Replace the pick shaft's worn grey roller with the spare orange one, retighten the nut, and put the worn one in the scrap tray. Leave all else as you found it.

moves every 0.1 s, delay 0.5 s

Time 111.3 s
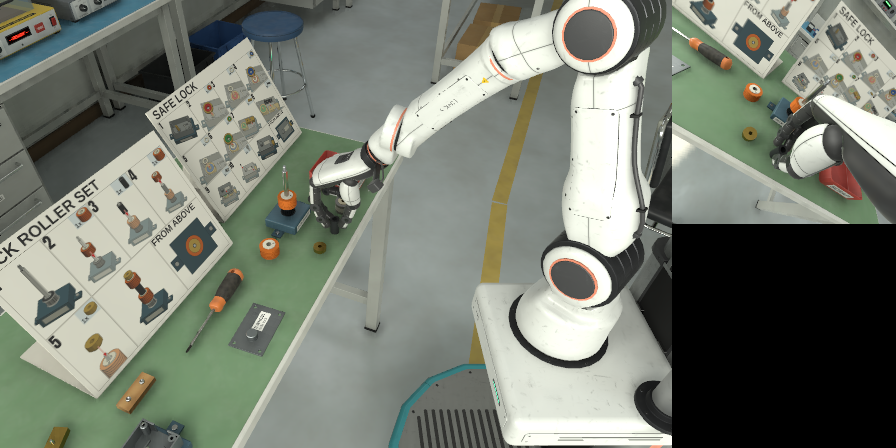C543 R499697469500600500407500538014t521547677i534582678m509583679r486557594l470555585e582560408

R496471501500504500500r500501496l500501497
R494466503500505500500t501511497r500501496l500501497
R489462505500506500500t501512496i499493498m499495498r500501496l500501497
R484461506500507500500r500501496l500501497
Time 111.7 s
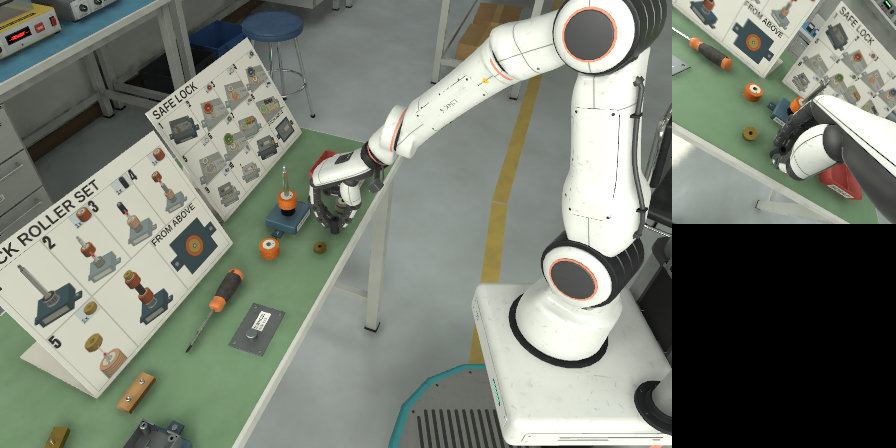C543 R499697469500600500407500538013t521548676i534582678m509584678r486557590l470556581e582560408

R480461507500507499500m499494498l500501497
R476460510500508499500r499502498
R472460512500508500500
R469463512501508500500
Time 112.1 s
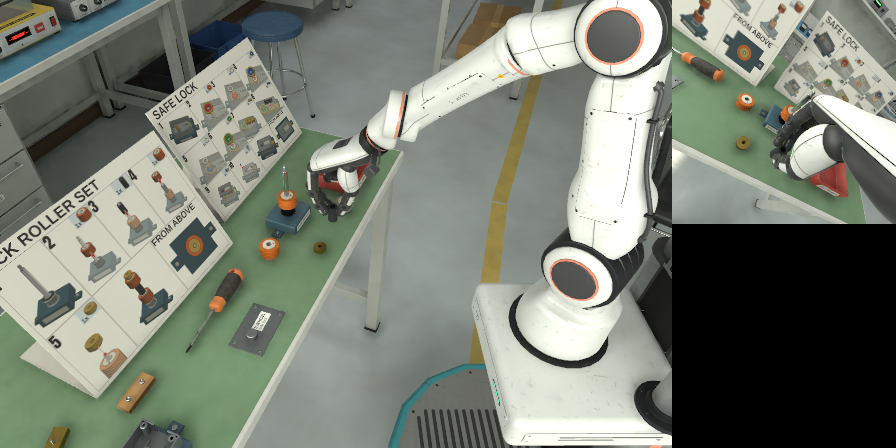C543 R497686469500600500410500543012t521549676i534581678m509583678r486558585l470558576e587558403

R468467512501508500500r500502499
R470476511500507500500
R477487509500505500500
R487499506501503500500
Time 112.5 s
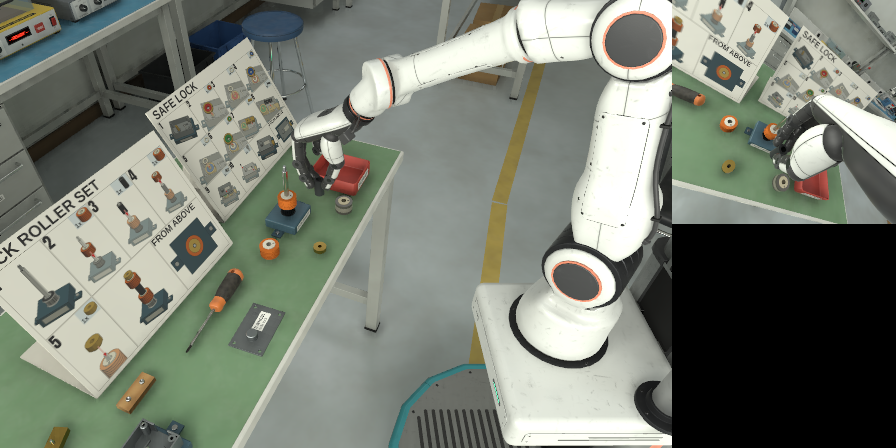C543 R490671472500600500414500551011t521549676i534581678m508583678r486558581l469559573e588557399

R494505502
hold
hold
R501499499500500501500
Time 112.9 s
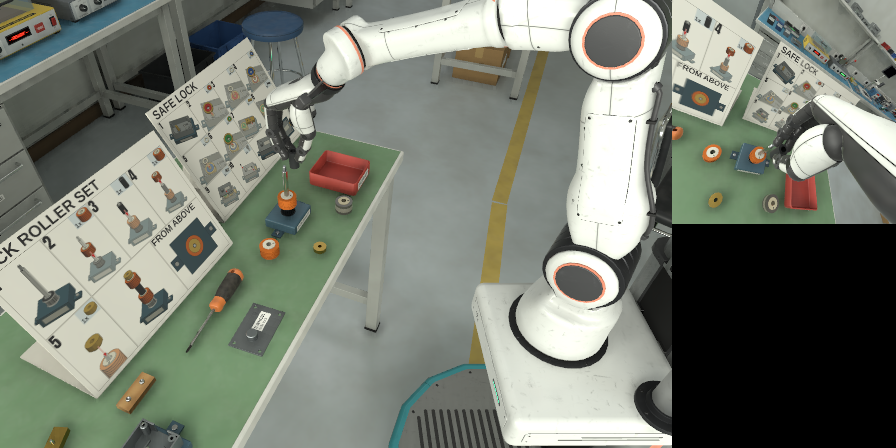C543 R475655477500600500422501562011t521549676i534581678m508583678r486561580l469559572e582559403

hold
hold
R500500500
R500502499
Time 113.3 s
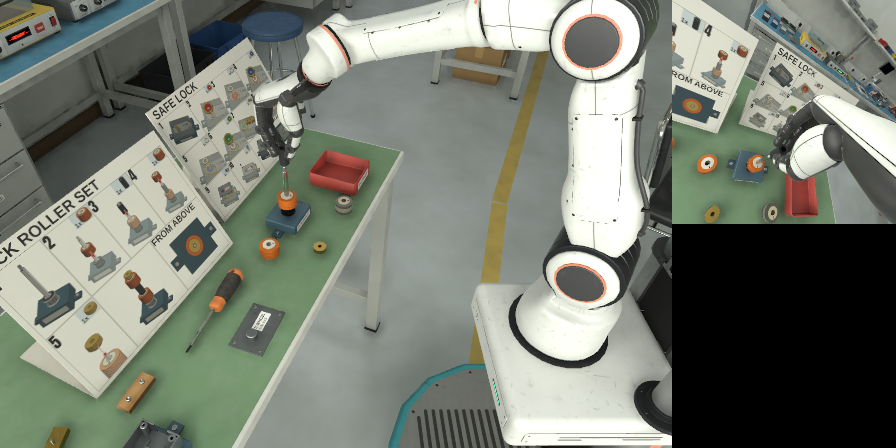C543 R471656479501600500423501564011t521549676i534581678m508583678r486561580l469559572e579560405

R500505499
R501507499
R501508499
R501509499
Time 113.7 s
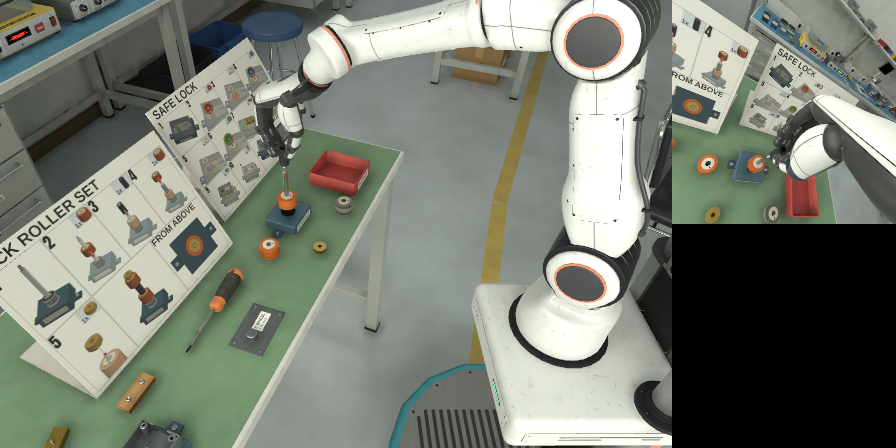C543 R471656479500600500423500564011t521549676i534581678m508583678r486561580l469559572e579560404

R501510500
R501512500
R501519500
R500526499
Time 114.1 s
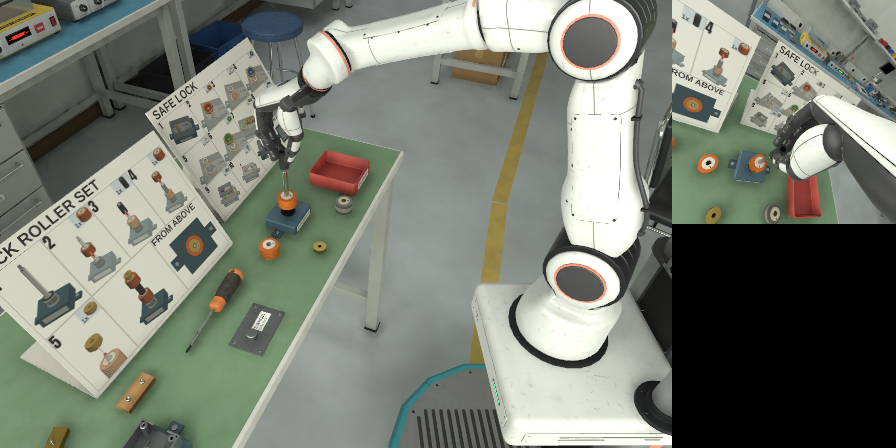C543 R470658479500600500423500564011t521549676i534581678m508583678r486561580l469559572e578560405

R500528499
R501525500
R501519500
R501513500t502509498i499495499m500496498
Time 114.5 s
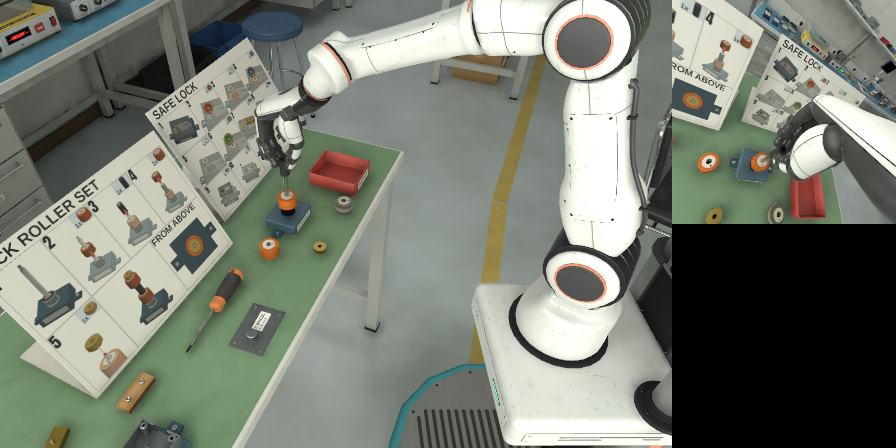C543 R470664479500600500423500564011t521549676i534581678m508583678r486561580l469559572e577561406

Rt501503499i500498499m500499499
Rt500499500i500501500m500501500
Ri500502500
Rt500499500i500502500m500502500
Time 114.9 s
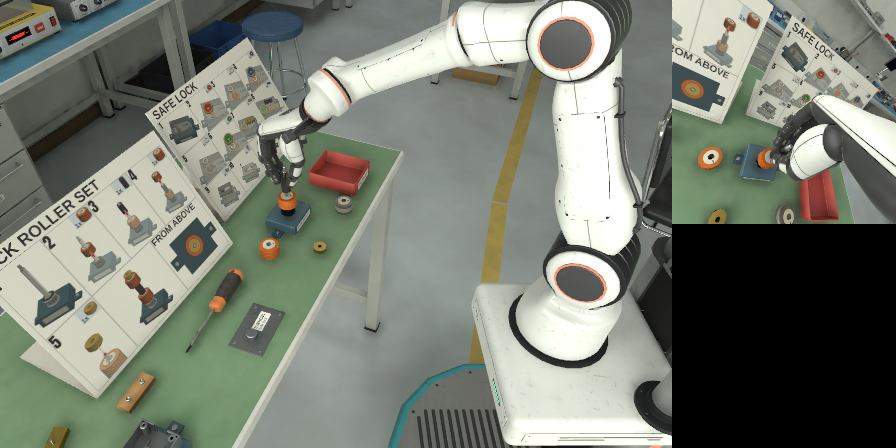C543 R470674479500600500423500564011t521549676i534580678m508582678r486561580l469559572e573562408

Rt500498500i500502500m500503500
Rt500494500i500507500m500507500r500499502l500499502
Rt500489500i500513500m500511500r500500505
Rt500492500i499511500r500498505l501497507
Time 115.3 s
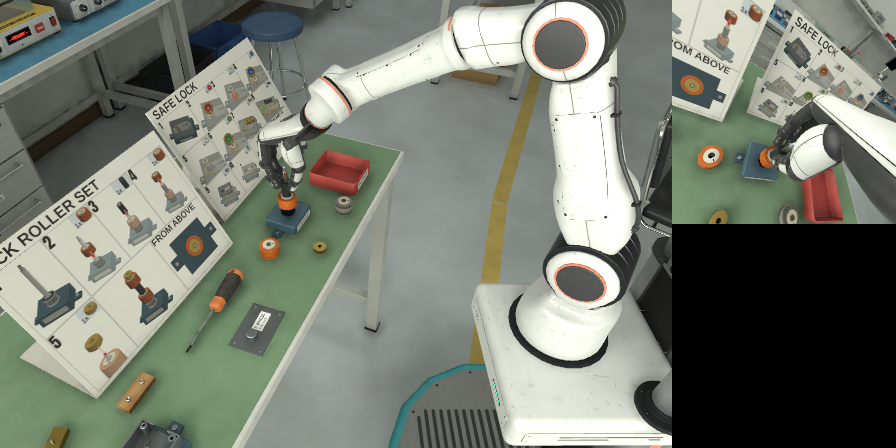C543 R471678479500600500423500564013t521547676i534581678m508583678r486561580l469559572e572563409

Rt500497500r500497509l501498505
Rl501497505
R500496499r499501505l501498504
R500487498500497500500r500500503
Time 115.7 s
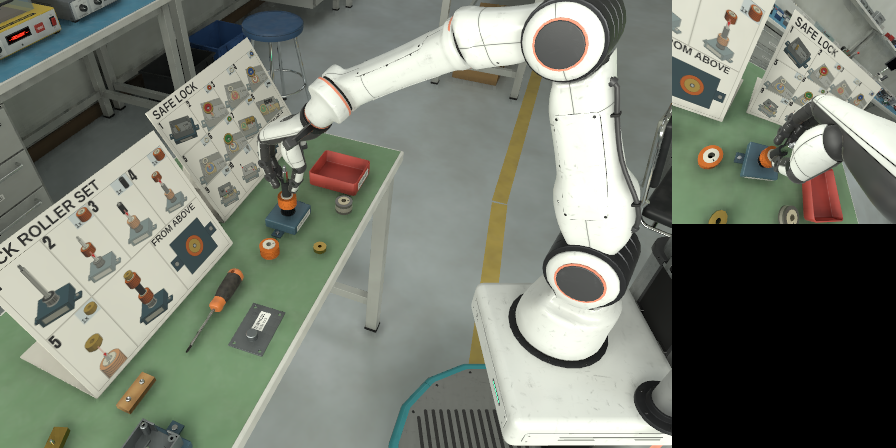C543 R471678479500600500423500564024t521542676i534587678m508589678r486560581l469558573e572563409

R500477496500493500500t500496500i500504500m501504500r500500503l501500502
R498471490500490500500t500491500i500509500m501509500r500499502l500501502
R495473482500489500500t501490500i500509500m500509500
R491489471500487500500m500506500
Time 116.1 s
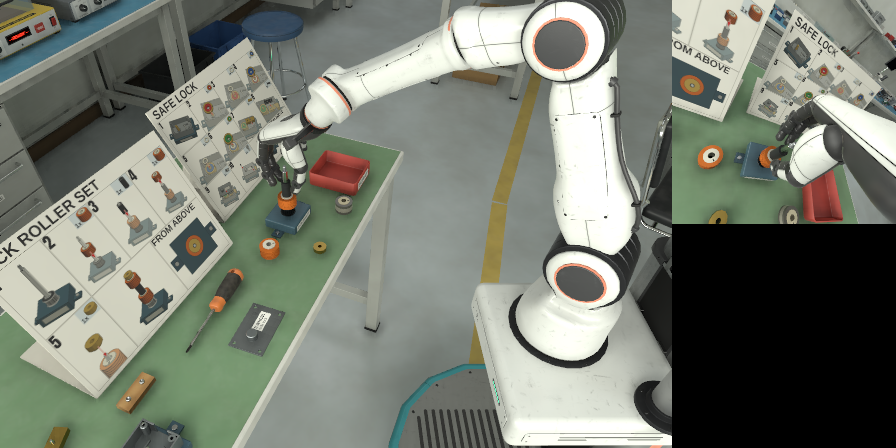C543 R471678479500600500423500564037t521537676i533596678m508596678r486557590l470555580e572563409

R489508463499486500500l500501501
R488526461499485500500
R488537463499483500500
R490543468499483501500l501500500
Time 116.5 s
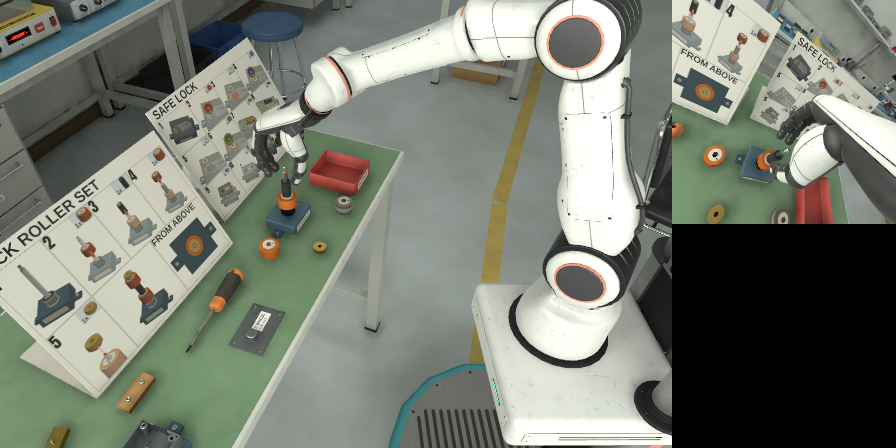C543 R470668476500600501417500555050t521531676i533602678m509602678r486557594l470555583e575561407

R493541475499486501500
R497534484499489501500
R499524492499492501500
R500511498
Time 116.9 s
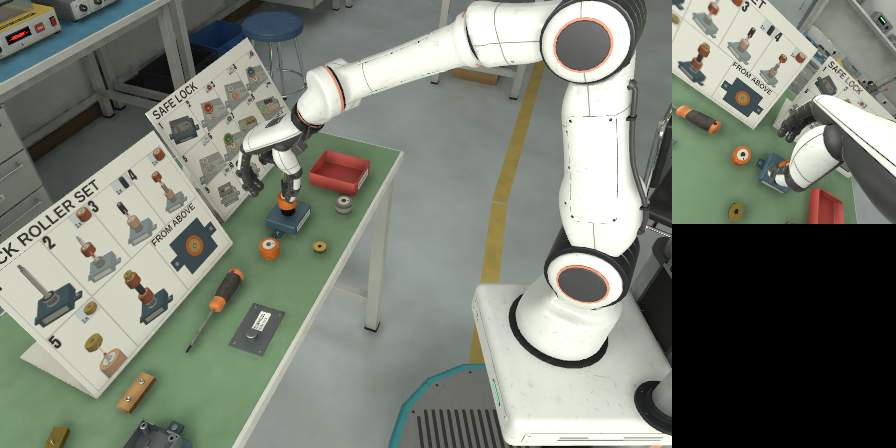C543 R465673461501600501406500535058t522527676i533606678m509606678r486557594l469556585e576561405

hold
hold
R501501499
R502508498
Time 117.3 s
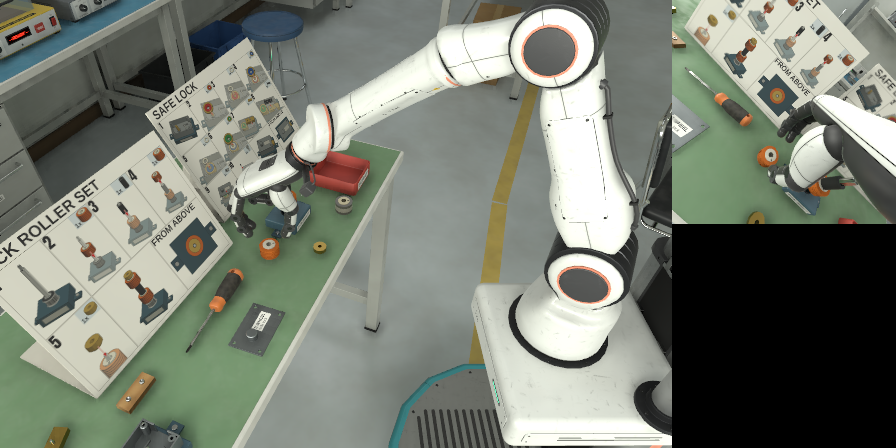C543 R462689452500600501401500516058t522526676i533606678m509606678r486557594l470556584e568564408

R503516497t500502500i500497500m500498500
R502519498t500508500i500492500m500492500
R501517499t500511500i500488500m500488500
R501510500t499511500i500488500m500488500
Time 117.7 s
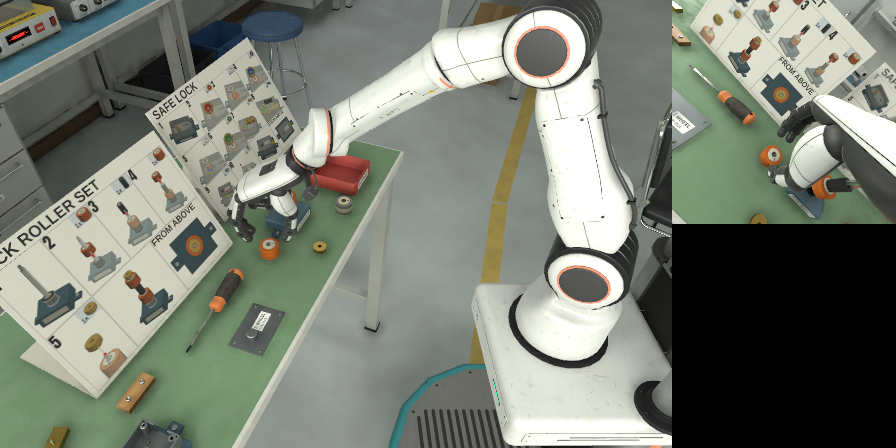C543 R462691451500600501401500514058t522526676i533606678m509606678r486557594l470556584e566565409

R501503500t499509500i500495500m500495500
R501500500t500499500i500499500m500499500
Rt500505499i499497499m500497499r500500498l500500498
Rt501511497i499494498m499494497r500500496l501500496
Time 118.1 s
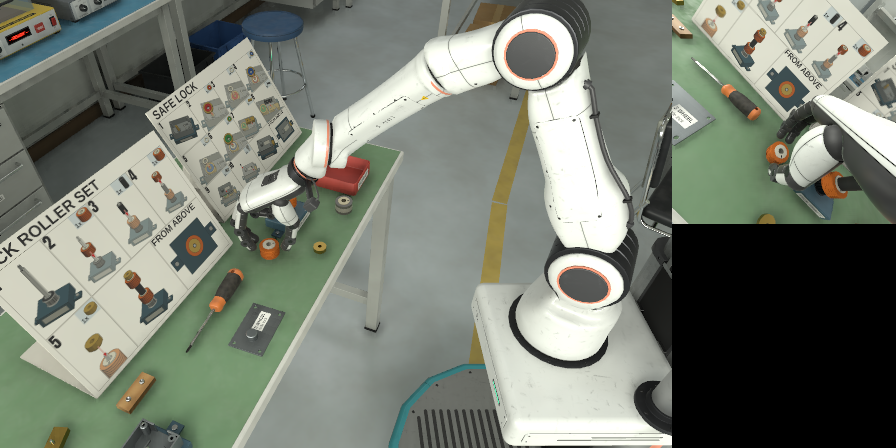C543 R462698451500600500401500514047t522531676i533600678m509601678r486557594l470556584e564566411

Rt501513497i499493498m499494497r500500496
R501498500t501515497i499492498m500492498r500500496l501501496
R501490500499502500500r500500496l501501496
R501479500499504500500r500501496
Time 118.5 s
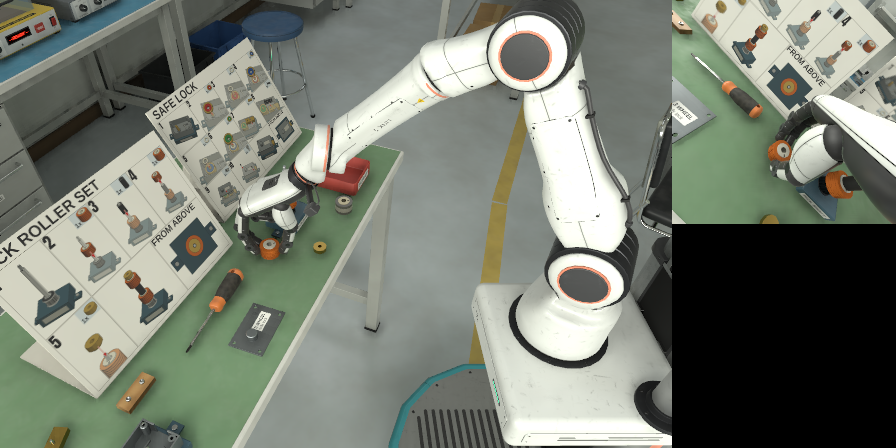C543 R462700451500600501401500514037t522536677i534594678m509595678r486557594l470556584e563567412

R501470501500507500500r500501496l500501497
R501467502501510500500
R502467504501511500500r500501496l500501497
R503464507500512500500
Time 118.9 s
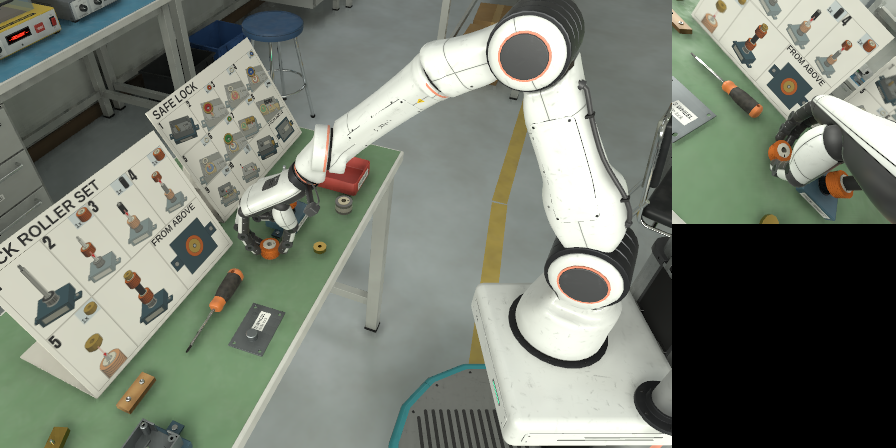C543 R463700451500600500401500515035t522537676i533593678m509594678r486557588l470556579e563567412

R504462510500513499500r499501497l500501498
R505460515500514499500
R507458521501516499500r499502498l500501499
R510457528501518499500
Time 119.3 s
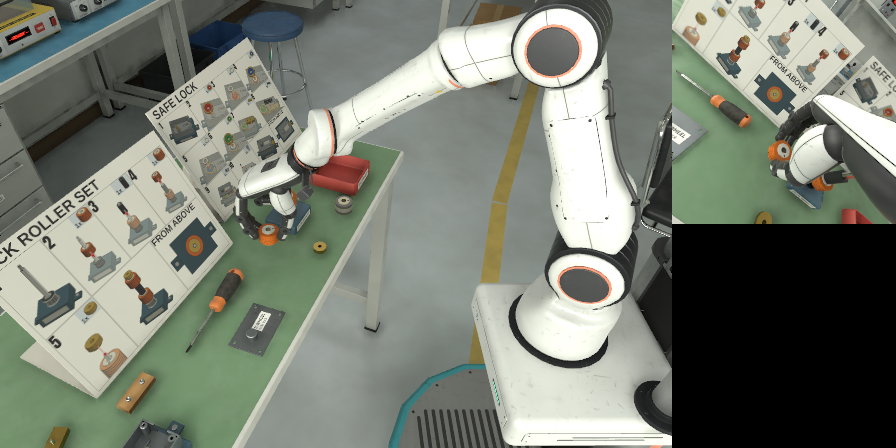C543 R463689451500600500403500525035t522537677i534593678m509594678r486558584l470557576e568564407

R512462534501518499500
R513470538501517499500
R513482538500515499500
R510494532500513499500
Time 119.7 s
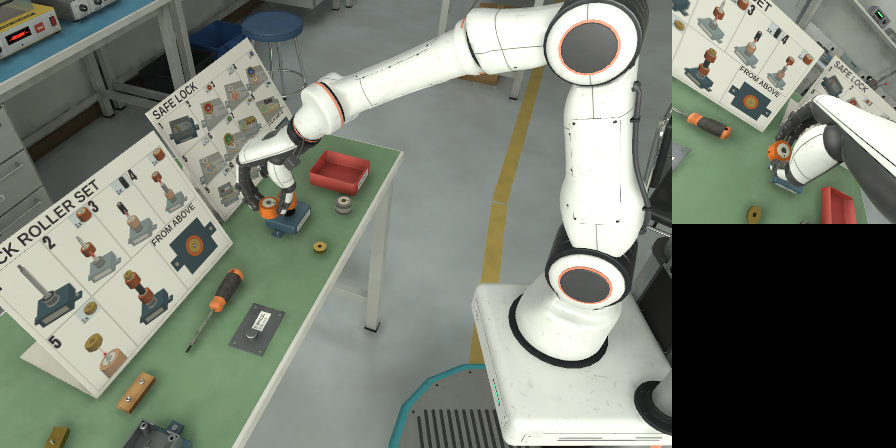C543 R464674455499600499410500543035t522537677i534593678m509594678r486559581l469559573e576560403

R506505520501509499500
R504509508
R502505502501501500500
R501501500501501500500
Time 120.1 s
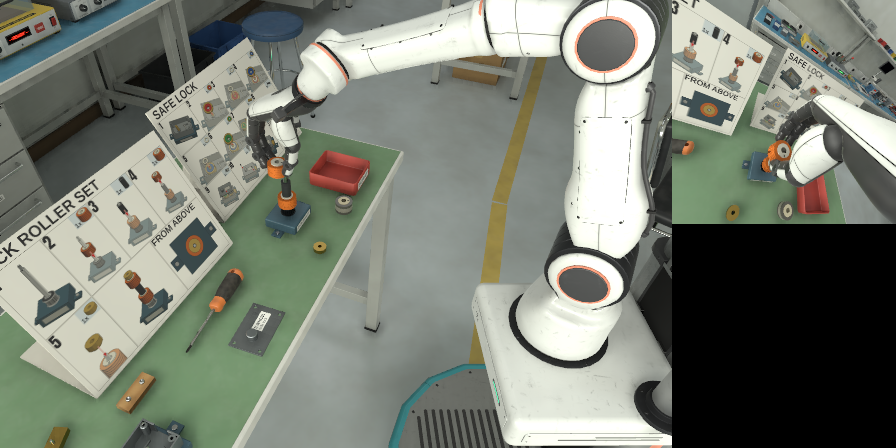C543 R469657471499600499426500567035t522537677i534593678m509594678r485560580l469559573e580559401

R501499500
hold
hold
R500501499
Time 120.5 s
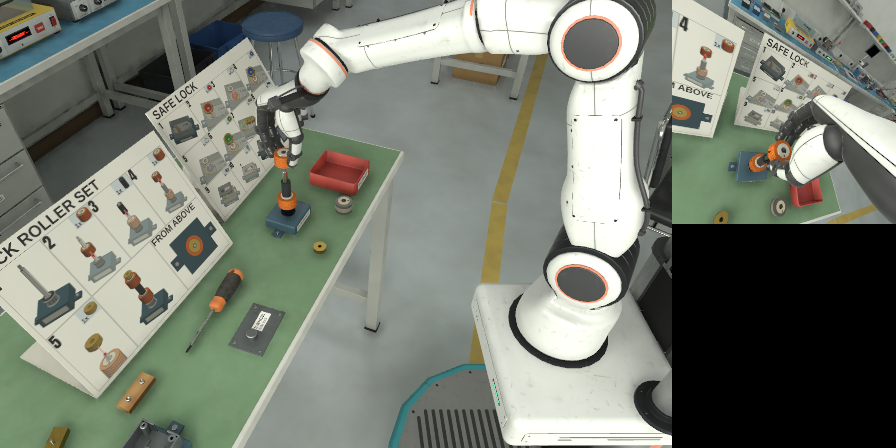C543 R471658479500600499434501575035t522537677i534593678m509594678r485560580l469559573e578560404

R500503498
R501507499
R501509500
R501510500
R501511499
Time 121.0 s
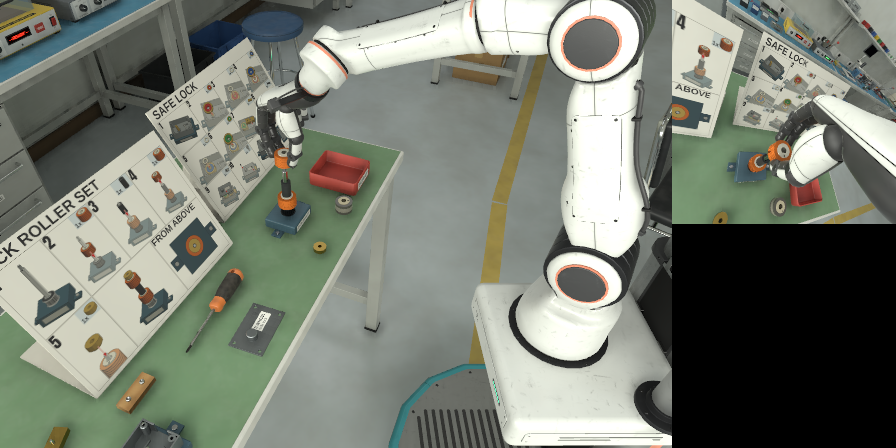C543 R471659479500600500434500575035t522537677i534593678m509594678r485560580l469559573e578560404

R501514499
R500515499
R501515499
R501510500t500508498i500496499m500496498
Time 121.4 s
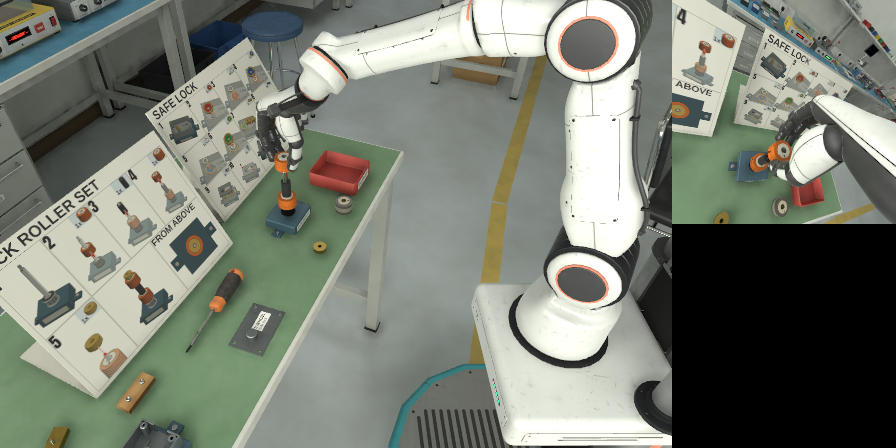C543 R471662479500600500434500575035t522537677i534593678m509594678r485560580l469559573e577560404

Rt500501500i500499500m500499500
Rt500499500i500501500m500501500
Rt500499500i500502500m500502500
Rt500498500i500502500m500502500
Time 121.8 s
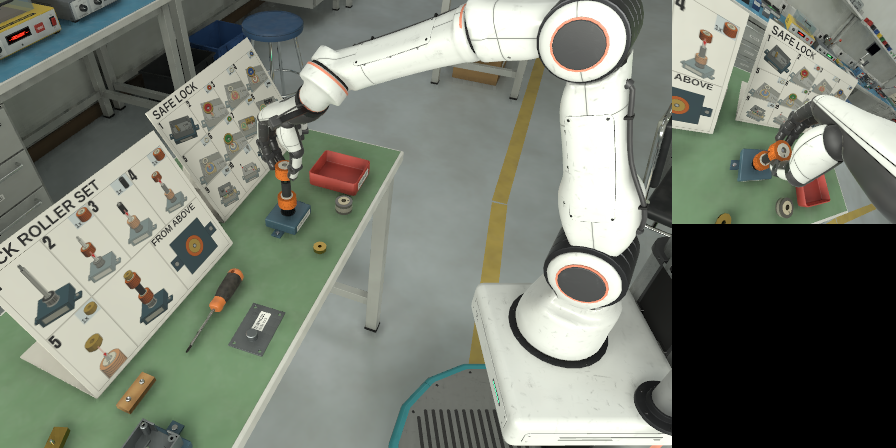C543 R471667479500600500434500575035t522537677i534593678m509594678r485560580l469559573e575561406

Rt500498500i499503500m500503500
Rt500493500i499508500m500508500r500498503l500499502
Rt500492500i500510500m500510500r500498509l500499505
Rt500494500m500507500r500498508l501498505
